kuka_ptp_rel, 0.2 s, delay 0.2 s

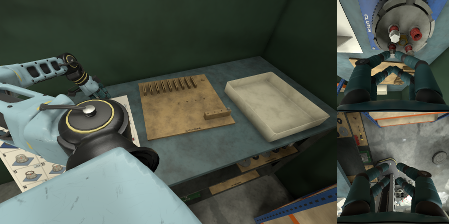R joints 94 64 -83 113 -84 99 -23, 433 -259 274, 0 0 -100, -30 -96 0, 15, tips 19 -16 131, 19 15 131, -19 16 131, -19 -16 131. L joints 85 137 -108 86 -62 58 18, 120 677 122, 38 -4 -93, 15 99 2, 6, tips 18 11 129, 19 -12 130, -19 -5 128, -19 5 128. Torso joints 740. Base. Head 58 49. Camera 92 68 638, 34 56 -75, 85 -52 0

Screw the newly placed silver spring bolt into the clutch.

R: PTP_REL {A1 0.95, A2 -0.08, A3 -0.28, A4 -0.17, A5 0.59, A6 0.36, A7 0.00}
L: PTP_REL {A1 -1.04, A2 -6.41, A3 -0.17, A4 -5.85, A5 -2.50, A6 8.36, A7 -23.02}
L: GRIP(0.0)
SET_torso({t1 -4.5})
